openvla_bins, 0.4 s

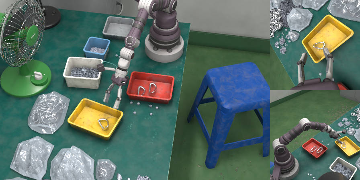R -87 45 1663, -31 93 21, -62 -36 70, 51. Camera 1363, 0 -67 -74

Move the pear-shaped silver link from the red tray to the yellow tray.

132 104 109 127 128 128 255
